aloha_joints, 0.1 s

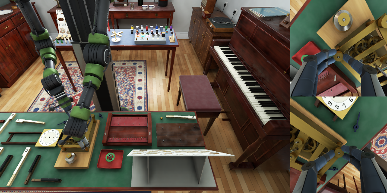R joints -25 -14 100 14 -49 158, 392 -54 907, -1 -1 -100, -74 -67 1, 16, tips 0 -18 146, 12 15 146, -12 16 146. L joints -11 35 36 32 -95 51, 582 68 906, 1 0 -100, -71 -70 -1, 15, tips 0 18 145, 12 -14 146, -12 -14 146. Torso joints 817. Base. Camera 980 401 1655, -71 0 -71, 1 100 -1
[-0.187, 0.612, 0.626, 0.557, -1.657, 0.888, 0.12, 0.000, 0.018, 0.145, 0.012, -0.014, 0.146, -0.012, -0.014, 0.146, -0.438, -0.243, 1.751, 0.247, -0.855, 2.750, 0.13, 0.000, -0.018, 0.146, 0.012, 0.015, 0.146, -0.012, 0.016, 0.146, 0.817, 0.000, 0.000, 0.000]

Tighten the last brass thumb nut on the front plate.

[-0.188, 0.621, 0.612, 0.546, -1.676, 0.856, 0.01, 0.000, 0.014, 0.144, 0.012, -0.011, 0.145, -0.012, -0.012, 0.145, -0.454, -0.253, 1.759, 0.205, -0.828, 2.810, 0.01, 0.000, -0.013, 0.144, 0.012, 0.013, 0.145, -0.012, 0.013, 0.145, 0.817, 0.000, 0.000, 0.000]
